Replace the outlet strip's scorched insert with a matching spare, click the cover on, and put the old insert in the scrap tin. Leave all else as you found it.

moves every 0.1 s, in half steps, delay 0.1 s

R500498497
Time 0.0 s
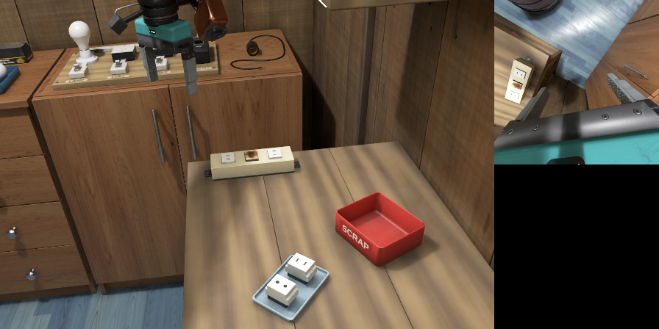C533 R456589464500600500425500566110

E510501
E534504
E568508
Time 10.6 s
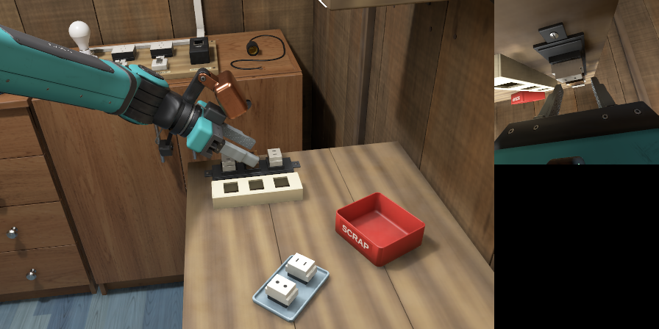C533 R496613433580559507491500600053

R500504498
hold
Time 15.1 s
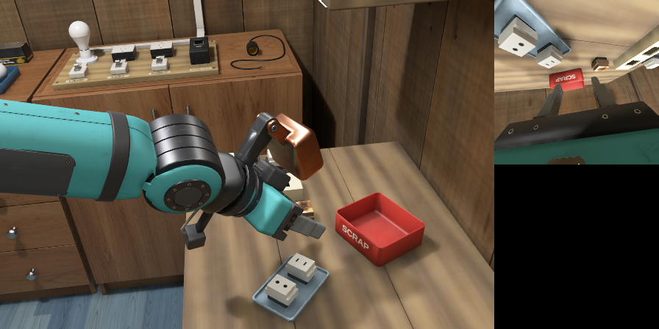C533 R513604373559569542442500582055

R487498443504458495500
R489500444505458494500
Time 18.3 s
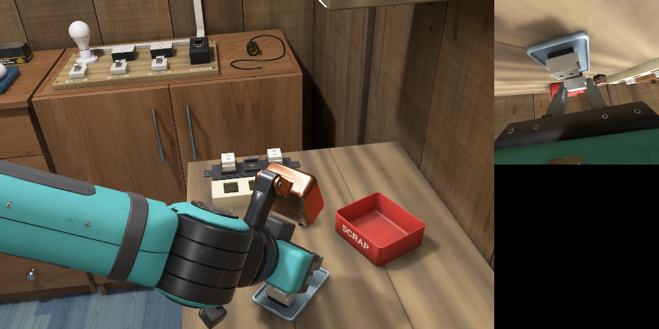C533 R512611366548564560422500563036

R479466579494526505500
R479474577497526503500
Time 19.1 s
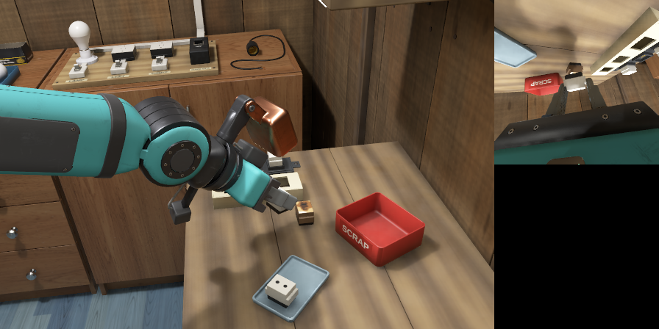C533 R507604390559570541443500582036

R479494572500526500500
R480496579501528498500
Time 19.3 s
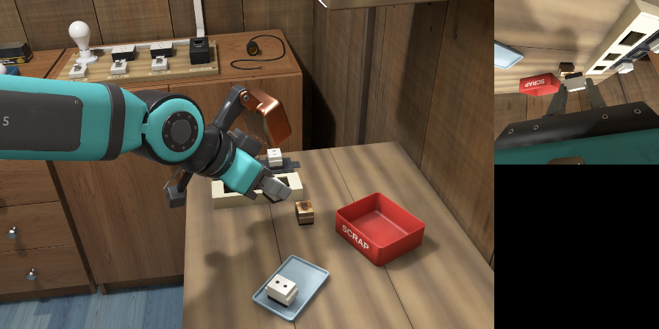C533 R505603396561570537448500586036

R478494589504532497500
R476498602504536497500
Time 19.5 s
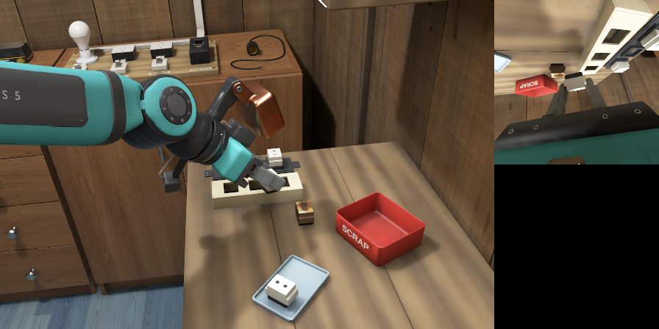C533 R503603402564570532455501589036

R474504613502540495500
R471512620503542493500
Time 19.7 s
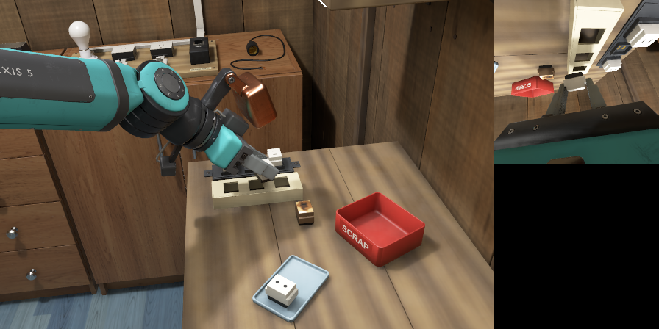C533 R501603412568569524467500594036

R471520617504540489500
R477530591503532486500
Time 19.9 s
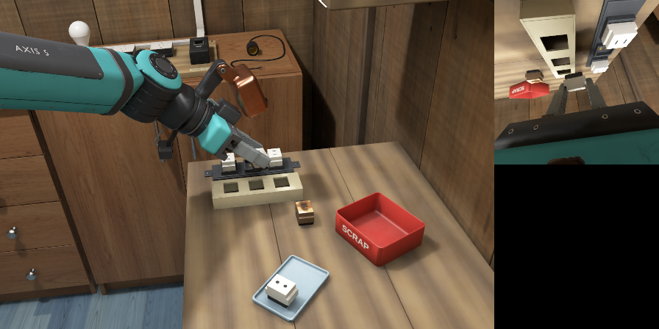C533 R500604420571568518475500597036

R484536562503520484500
R492534531
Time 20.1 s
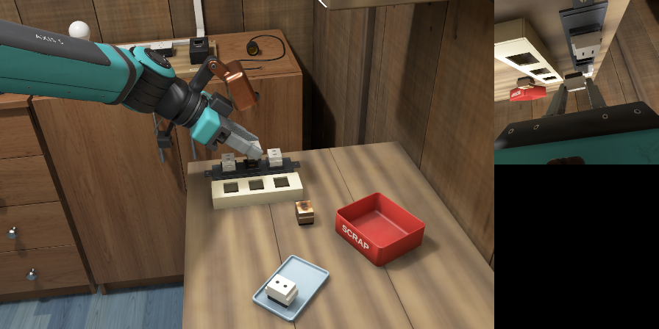C533 R497607429575565511486500599036

R497524512501504494500
R500514502
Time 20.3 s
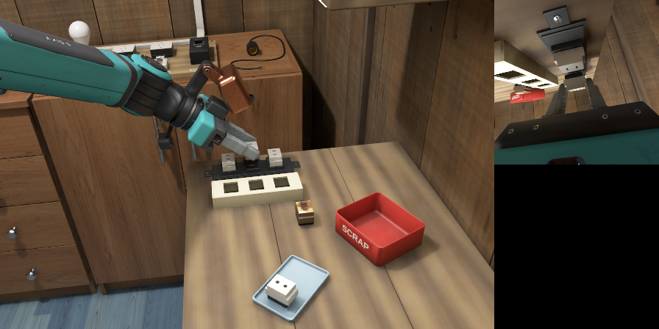C533 R496610433578562508490500599036

hold
hold
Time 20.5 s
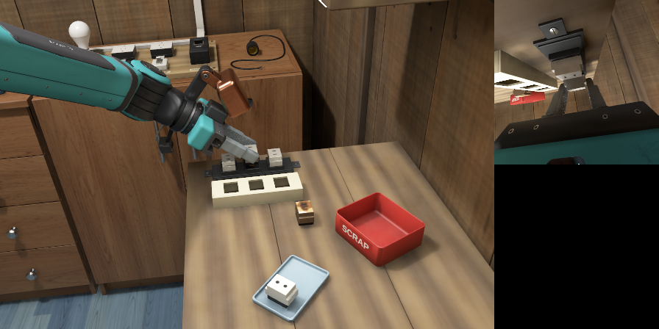C533 R496611433579561507490500600036

hold
R498498498
R498502498
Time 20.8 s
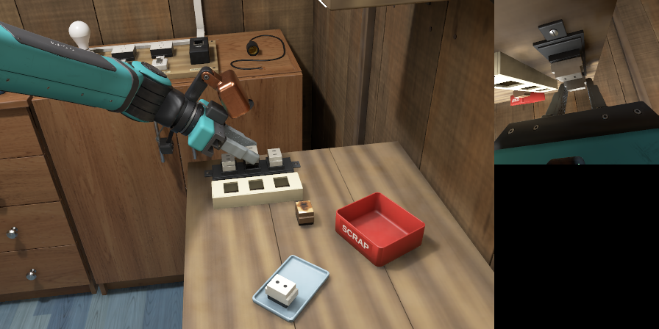C533 R496612433578562507490500600036

R498506498
R500510498
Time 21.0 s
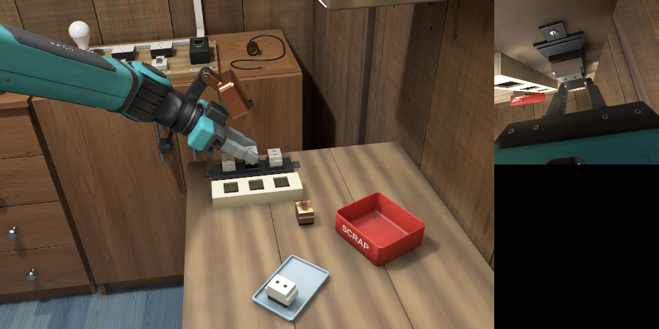C533 R496612433578562507490500600036

R500512498
R500512498
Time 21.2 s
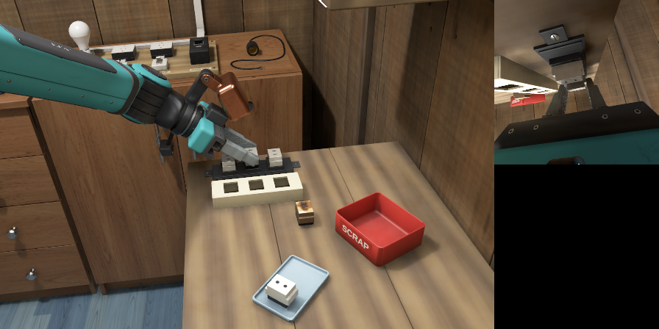C533 R496613433578562507490500600036

R498512498
R498512498
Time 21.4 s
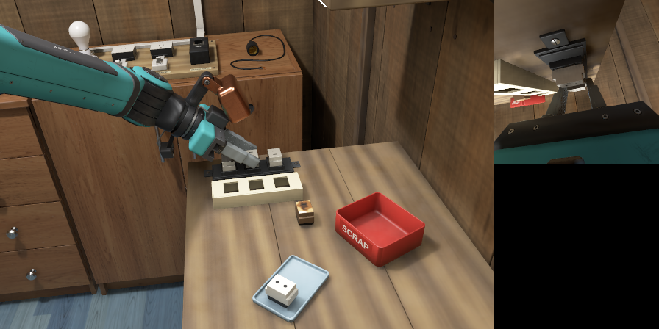C533 R497614433579562507490500600036

R498514498
R500518498
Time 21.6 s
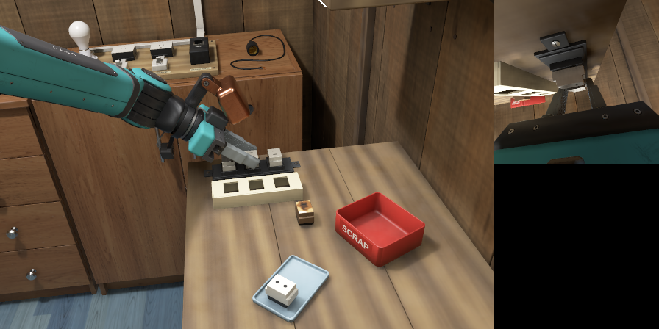C533 R496614433579561508490500600036

R500498498500500502500
hold
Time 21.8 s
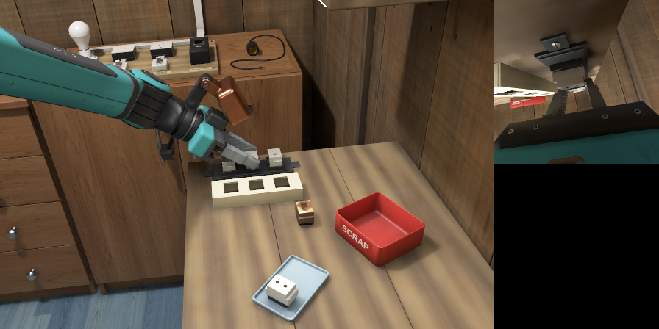C533 R496614433579561508490500600036

hold
hold
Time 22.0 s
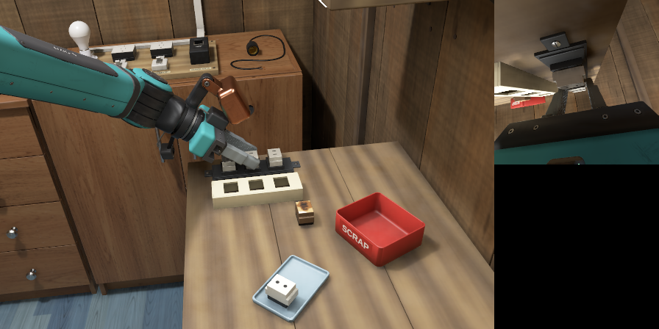C533 R497615433579561508490500600036

hold
hold
R498496498500500500516
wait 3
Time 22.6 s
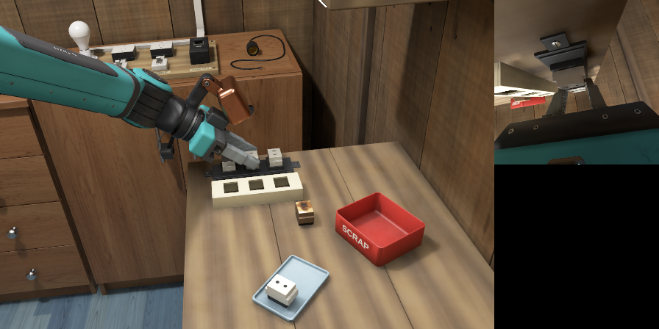C533 R497615433579561508490500600037

hold
hold
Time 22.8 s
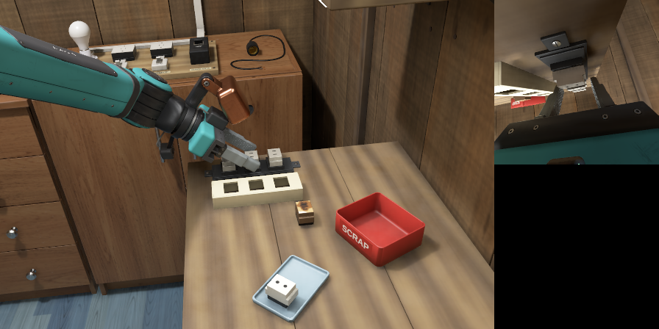C533 R496614433579561508490500600052

R500490498
R500474498
R499456488500500500518
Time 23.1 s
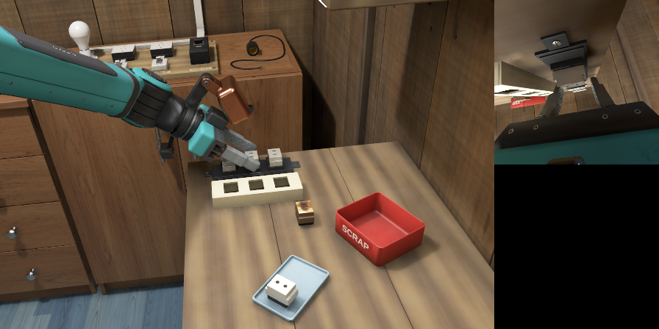C533 R496614433579561508490500600052

R499444466
R498444438500500498500
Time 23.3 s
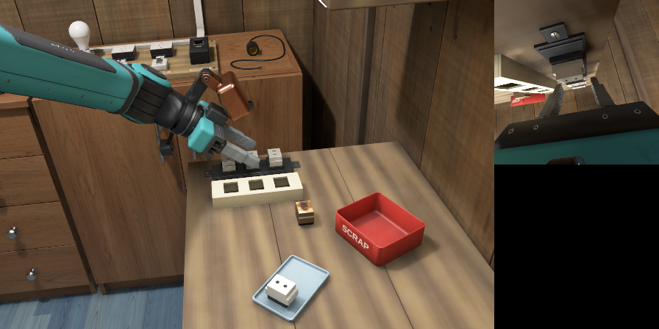C533 R496610432579561507490500600064

R498456411500500496500
R499474401
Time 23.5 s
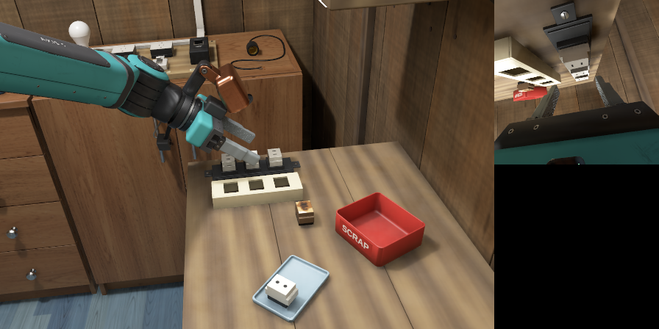C533 R496607429579561508490500600070

R501490412
R498500434500500498500
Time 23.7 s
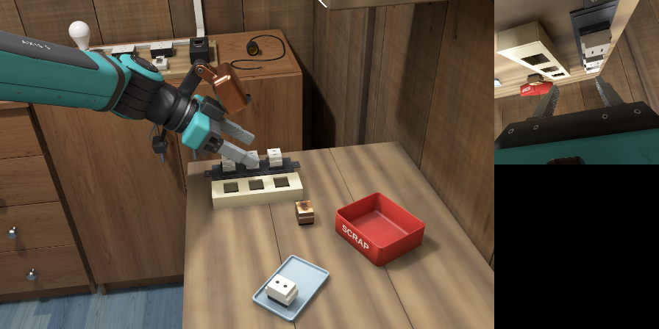C533 R496604419579560508490500600070

R498506460
R498506478
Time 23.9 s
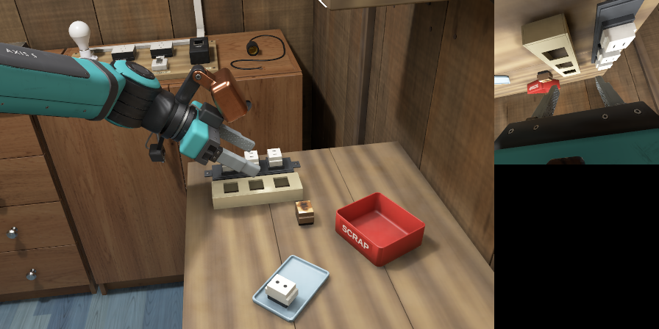C533 R496604415580560508490500600070

hold
hold
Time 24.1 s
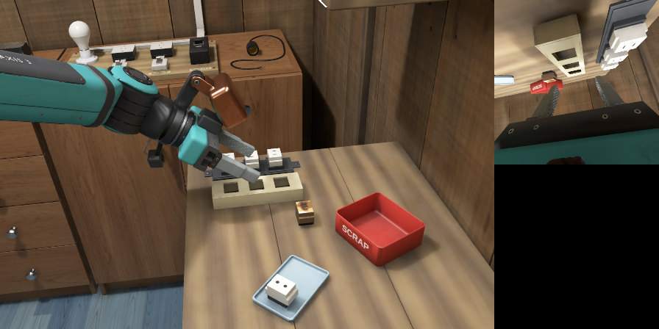C533 R496605412580560508490500600070

hold
R506518499
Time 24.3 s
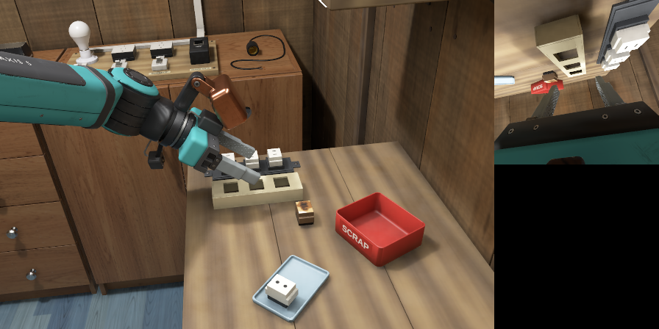C533 R496605412580560508490500600070

R512538497
R516558498
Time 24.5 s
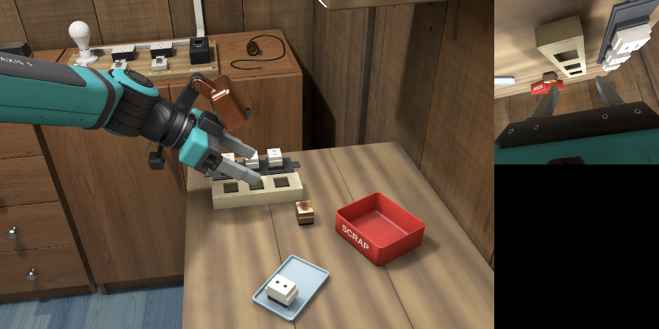C533 R497607412580560508490500600070

R514562499
R508550499
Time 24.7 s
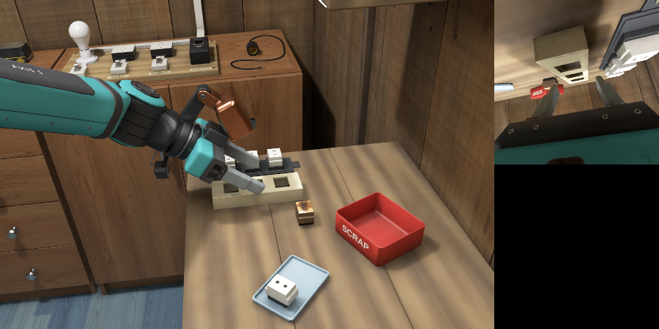C533 R498611412580560508490500600070

R502534500
R498518498
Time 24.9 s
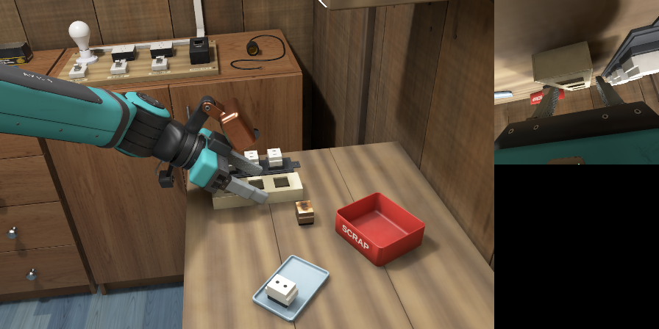C533 R499616412580560508490500600070

R498506498
hold
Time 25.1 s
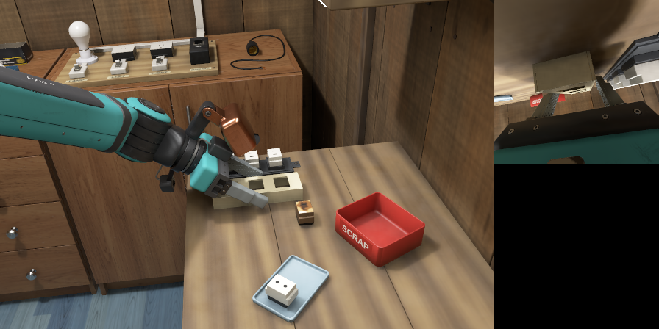C533 R499617412580560508490500600070

R500498498500500500468
hold
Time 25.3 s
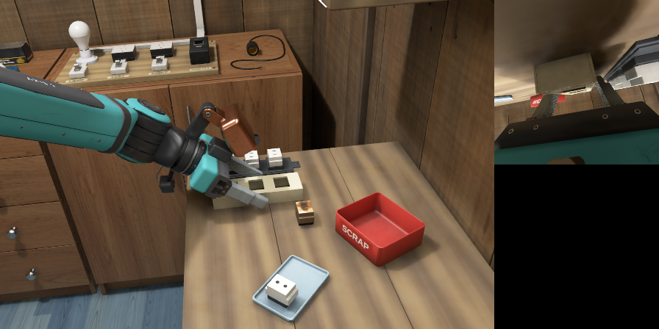C533 R499618412580560508490500600062

hold
hold
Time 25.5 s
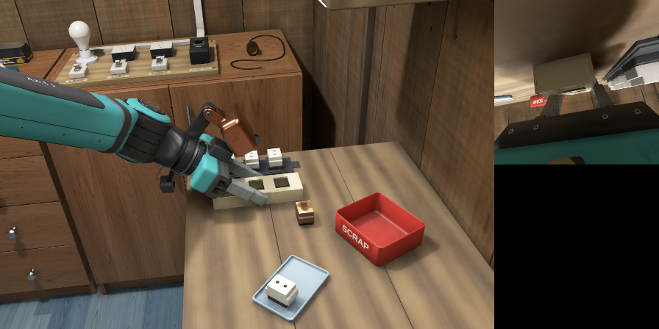C533 R499618412580560508490500600050

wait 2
R498476502
R497454508
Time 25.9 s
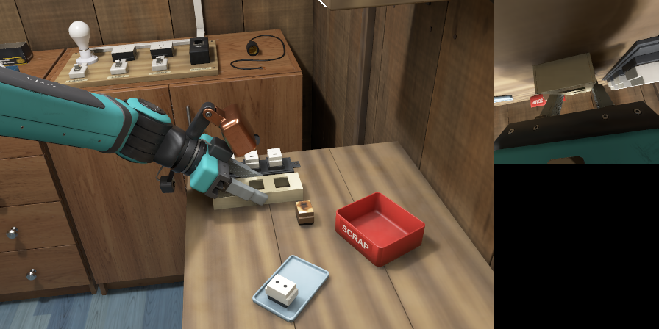C533 R499618412580560508490500600049

R495430534
R494424564
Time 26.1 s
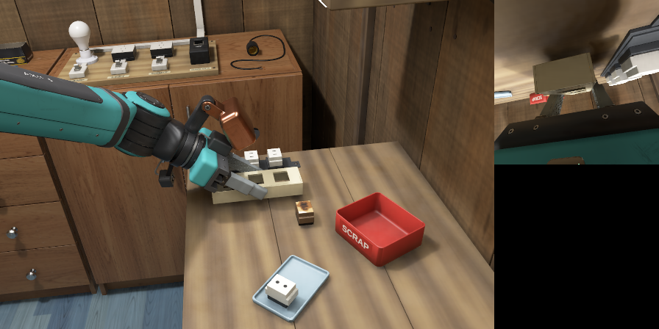C533 R499612413580560508490500600049

R491440596
R490466607500502498500
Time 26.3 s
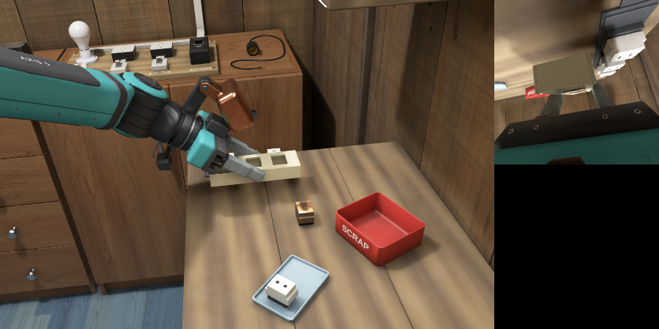C533 R499607418580560508490500600049

R489500589
R494526562
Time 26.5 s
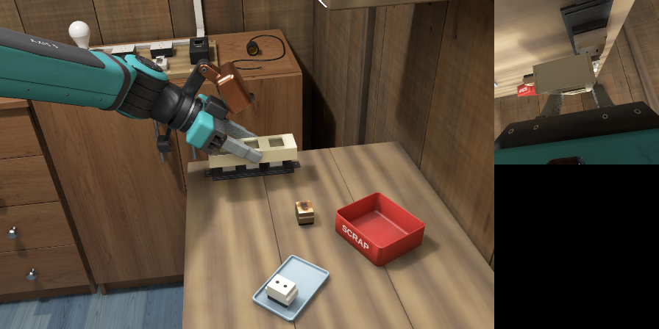C533 R497605429580559507491501600049

R497540530
R497542510
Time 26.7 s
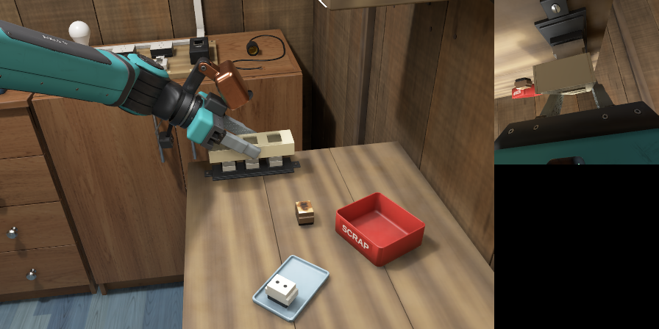C533 R497607432580559507491501600049

R498534502
R498524498
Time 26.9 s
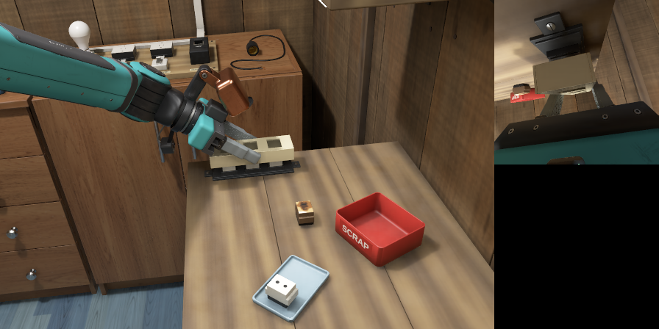C533 R497612433581559507491500600049

R500514498
hold
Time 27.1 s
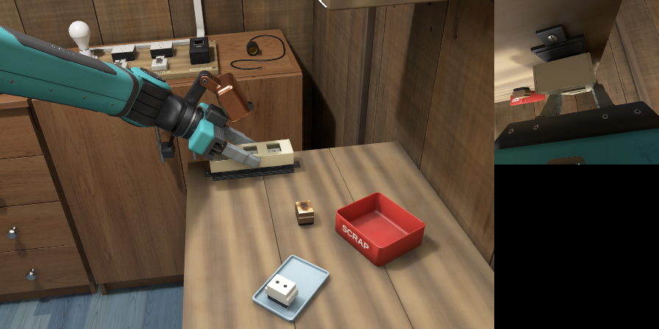C533 R497613433580559507491500600049

hold
hold
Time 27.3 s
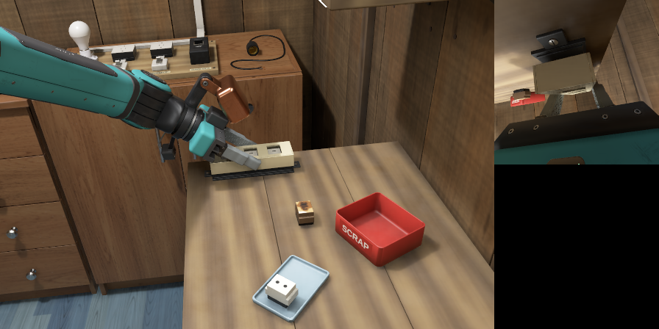C533 R497614433580559507491500600049

hold
R498500498
R500504498
R500508498
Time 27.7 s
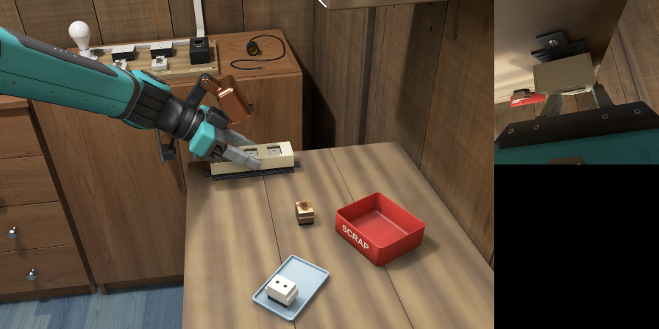C533 R497614433580559507491500600049

R500510498
R498512498
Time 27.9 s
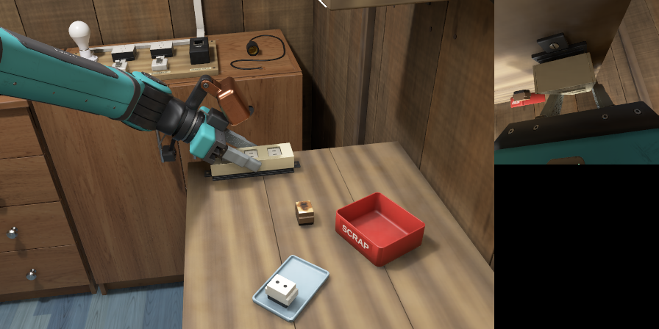C533 R497615433580559507491500600049

R498512498
R498512498
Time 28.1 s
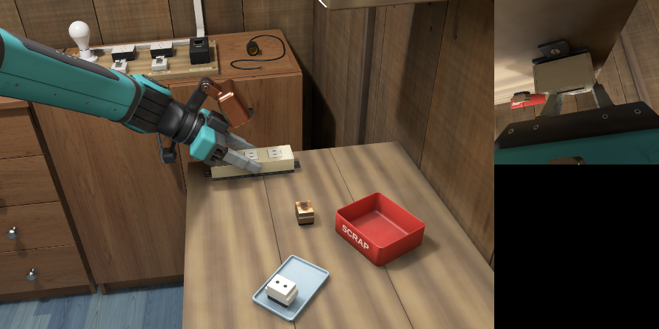C533 R497616433580559507491500600049

R500514498
R500516498
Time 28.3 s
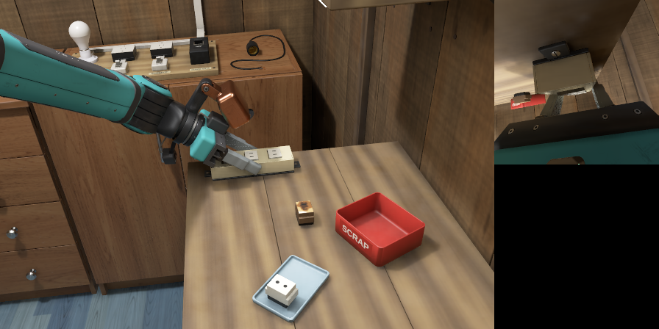C533 R497616433580559507491500600049

R500498498
hold
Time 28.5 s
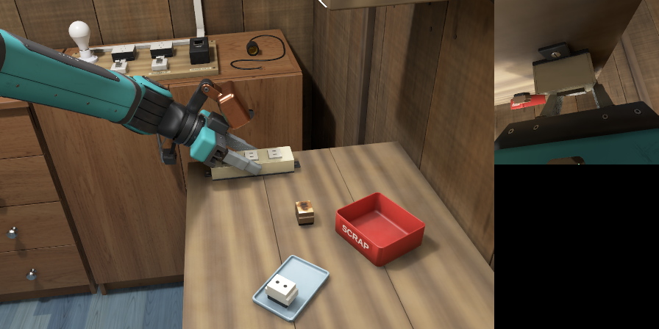C533 R497617433580559507491500600049

hold
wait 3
R498496498500500500515
